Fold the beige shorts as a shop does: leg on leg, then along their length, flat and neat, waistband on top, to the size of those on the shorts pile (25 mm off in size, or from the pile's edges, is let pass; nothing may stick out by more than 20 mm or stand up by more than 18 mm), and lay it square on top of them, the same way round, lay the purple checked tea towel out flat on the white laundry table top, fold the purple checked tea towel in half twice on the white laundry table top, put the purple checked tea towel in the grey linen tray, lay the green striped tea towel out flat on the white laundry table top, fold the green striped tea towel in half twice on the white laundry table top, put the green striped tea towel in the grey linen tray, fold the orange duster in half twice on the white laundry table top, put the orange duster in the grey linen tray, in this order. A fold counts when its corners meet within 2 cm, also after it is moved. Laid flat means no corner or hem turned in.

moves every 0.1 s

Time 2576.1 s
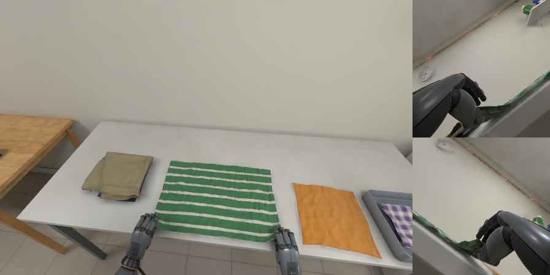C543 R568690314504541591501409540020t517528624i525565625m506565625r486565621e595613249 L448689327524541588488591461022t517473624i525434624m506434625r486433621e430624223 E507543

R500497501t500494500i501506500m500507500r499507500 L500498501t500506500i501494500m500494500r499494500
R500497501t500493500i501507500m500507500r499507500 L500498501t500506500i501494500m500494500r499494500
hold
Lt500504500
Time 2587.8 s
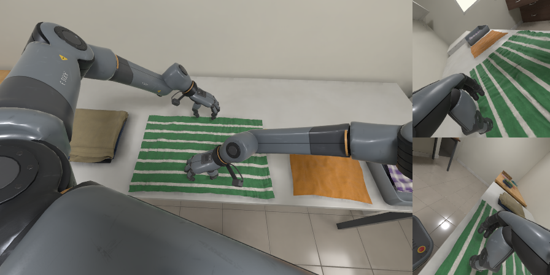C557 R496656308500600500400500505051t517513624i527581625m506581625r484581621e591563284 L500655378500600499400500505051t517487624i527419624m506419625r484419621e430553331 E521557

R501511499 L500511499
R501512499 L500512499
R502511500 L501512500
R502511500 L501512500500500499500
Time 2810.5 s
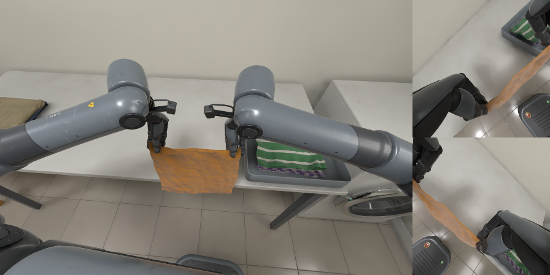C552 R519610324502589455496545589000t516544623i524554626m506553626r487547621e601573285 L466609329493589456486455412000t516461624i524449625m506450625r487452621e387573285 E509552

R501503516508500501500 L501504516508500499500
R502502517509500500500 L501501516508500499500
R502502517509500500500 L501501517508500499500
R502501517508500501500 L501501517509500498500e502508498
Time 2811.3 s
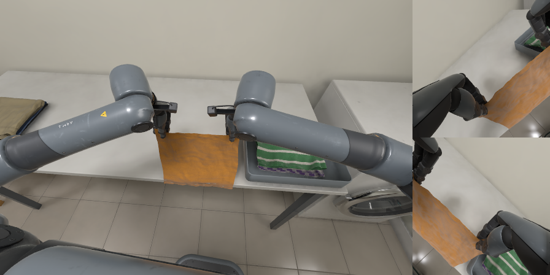C552 R520612340501597478496522597000t516544623i524554626m506553626r487547621e602573284 L468611344497598478485478404000t516461624i524449625m506450625r487452621e388576284 E509552

R502503516508500501500 L501503516507500499500
R502504516508501500500 L502503517507500499500
R502504516507500500500 L501504516507500499500
R501505516506500500500 L501505517507500499500
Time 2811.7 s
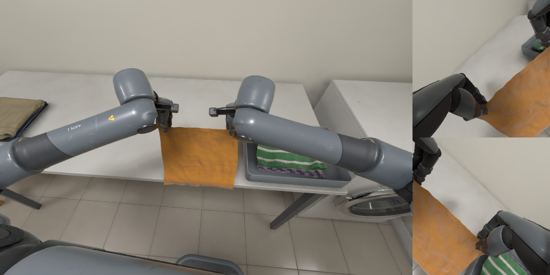C552 R521613347500599487496513599000t516544623i524554626m506553626r487547621e601575283 L468613351498599487485487402000t516461624i524449625m506450625r487452621e389578285 E509552

R501505516505500500500 L501506516506500499500
R501505515505500501500 L501505514505500499500
R502505513504500501500 L501504512504500500500
R501503509503500500500 L500504509503500500500
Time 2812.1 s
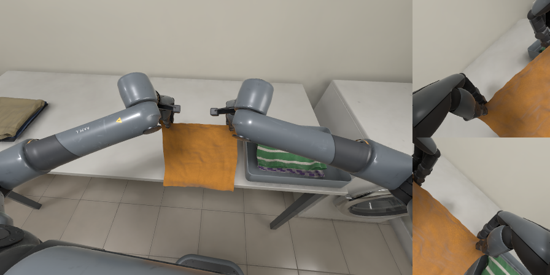C552 R521616354500600494496506600000t516544623i524554626m506553626r487547621e600577283 L469615358499600495485495401000t516461624i524449625m506450625r487452621e391580285 E509552

R501502506503500500500 L500503506
R500501503 L500501503
L500500501501500500500
hold
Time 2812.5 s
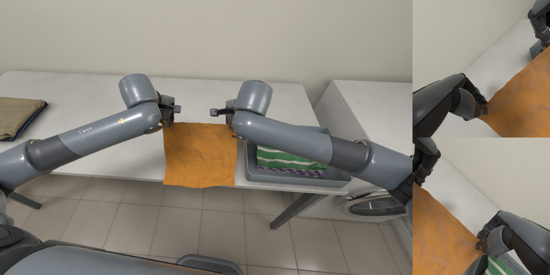C552 R521617355500600497496503600000t516544623i524554626m506553626r487547621e600577283 L469616360499600496485496401000t516461624i524449625m506450625r487452621e391581286 E509552

hold
hold
hold
hold
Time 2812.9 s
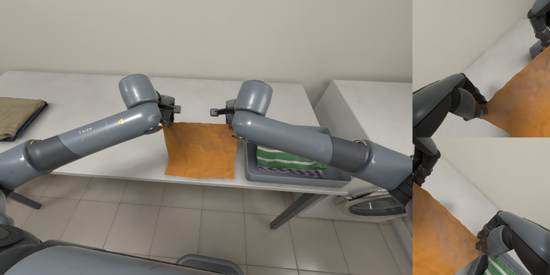C552 R521616355500600497496503600000t516544623i524554626m506553626r487547621e600577283 L469616360499600497485497401000t516461624i524449625m506450625r487452621e391581285 E509552

hold
hold
hold
hold
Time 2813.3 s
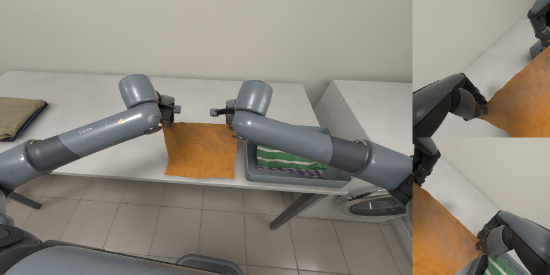C552 R521616355500600497496503600000t516544623i524554626m506553626r487547621e600577283 L469616360499600497485497401000t516461624i524449625m506450625r487452621e391581285 E509552

hold
hold
hold
hold
R501502503 L501501503
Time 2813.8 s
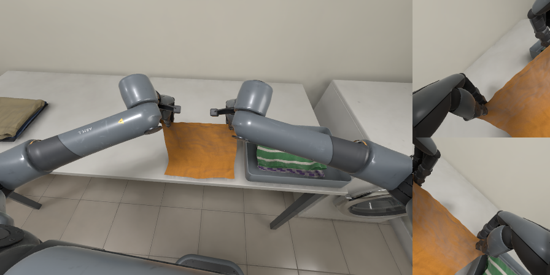C552 R521616355500600497496503600000t516544623i524554626m506553626r487547621e600577283 L469616360499600497485497401000t516461624i524449625m506450625r487452621e391581285 E509552

R502504506 L501504506
R502507509 L502507509
R502510511501500500500 L502509512501500499500
R503511512 L502510512
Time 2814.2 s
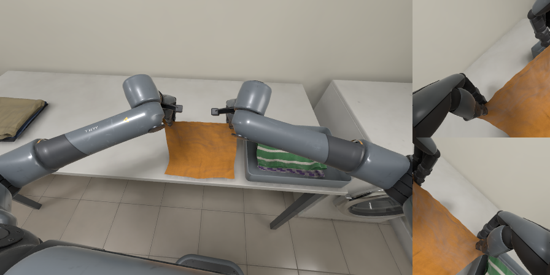C552 R522619359500600497496503600000t516544623i524554626m506553626r487547621e599578284 L470618364500600497485497401000t516461624i524449625m506450625r487452621e393582287 E509552

R502511511501500500500 L502511510
R502512510 L501512510501500500500
R502513510501501500500 L500513510
R501513510 L500513510501500500500
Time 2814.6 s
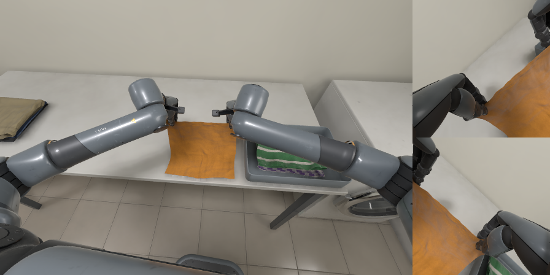C552 R523624364500600498496502600000t516544623i524554626m506553626r487547621e597580285 L470623368500600498484498401000t516461624i524449625m506450625r487452621e395585288 E509552

R501514509502500500500 L500513509502500500500
R501514506 L500514506502500500500
R500515502502500500500e500504498 L500515502502500499500
R500515498504500501500 L500515498504500499500
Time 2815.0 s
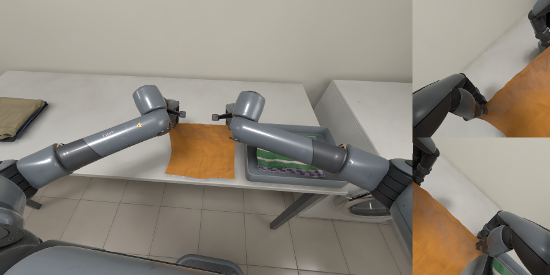C552 R523630367500600500496500600000t516544623i524554626m506553626r487547621e596582284 L471629371500600500484500401000t516461624i524449625m506450625r487452621e397587288 E509552

R500515494506500501500 L499516494506500499500
R500514490507500500500 L499514491507500499500
R500512489509500500500 L499512489508500499500
R500511487510500500500 L499510487510500499500e493507480
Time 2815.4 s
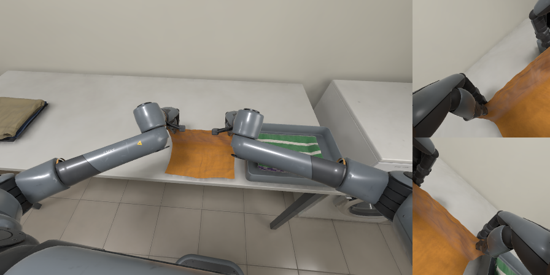C552 R523637364500599511496489599000t516544623i524554626m506553626r487547621e598587279 L470636369502599510485511402000t516461624i524449625m506450625r487452621e395591281 E509552

R500511485510500501500 L499511485511500499500e493507477
R500510484510500501500 L499510484511500498500
R499510484511500500500 L499509484510500498500
R499509486511500500500 L498509485511500499500
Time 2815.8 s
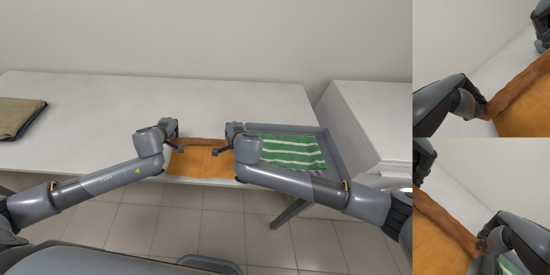C552 R523642358499596527497473596000t516544623i524554626m506552626r487547621e600593271 L470641362505596526485527405000t516461624i524449625m506450625r487452621e392595271 E509552

R499510486511500501500 L499510486512500499500
R500510487512500501500 L499511487512500498500
R500509487512500500500e502510484 L499509487512500498500
R500510487512500500500e501509486 L499509487512500498500
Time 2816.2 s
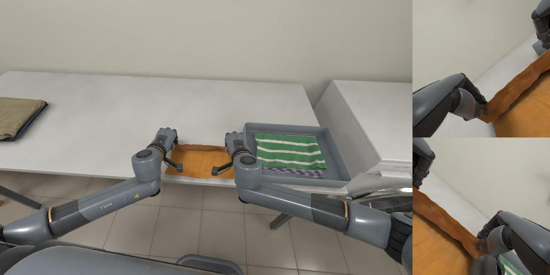C552 R522645353498591542497458591000t516543623i524554626m506552626r487547621e601598263 L470644358507591541487542410000t515461624i524449625m506450625r487452621e393601258 E509552

R499510487512500501500 L499510487512500498500
R499510487512500501500 L498510487512500499500
R499510487512500500500 L498510487512501499500
R500511487511500500500 L499510487511501498500
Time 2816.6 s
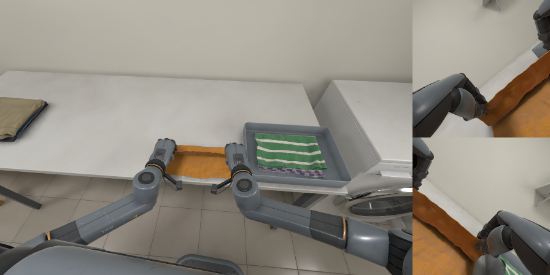C552 R522650347498581559497441580000t516543623i524553626m506552625r487547621e600603257 L469648352509581559488559420000t515461625i524450625m506450625r487452621e395605247 E509552

R500511486511500501500 L499511486511500498500
R499510487511500501500 L499510488511500499500
R499509489509500500500 L499508489510501499500
R500506492507499500500 L500506492507501499500
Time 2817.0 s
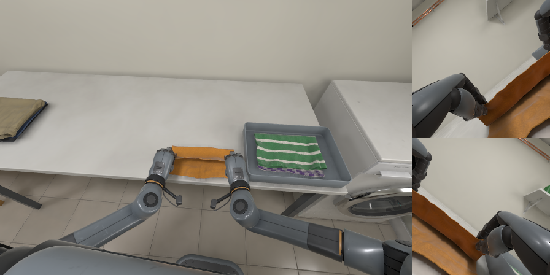C552 R521653342498570571498429570000t516543623i524553626m506552625r487547621e598606253 L468652347511570571489571431000t515461625i524450625m506450625r487452621e396606242 E509552

R500505494505499500500 L500504494504500499500
L500502497502500499500
R500500499
hold
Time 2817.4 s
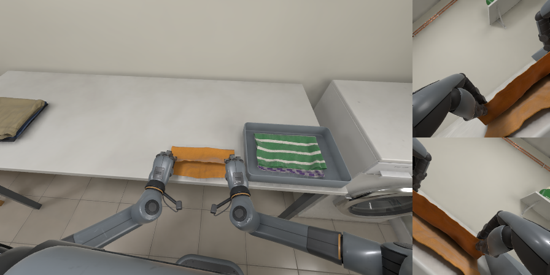C552 R521655340497567574497426567000t516543623i524553626m506552625r487547621e598607253 L468654345512567573490574434000t515461625i524450625m506450625r487452621e396606242 E509552

hold
R500501499501500501500 L500500499501500500500
R500502498502500501500 L499501497503500500500
R500503496503500500500 L499503496504500500500
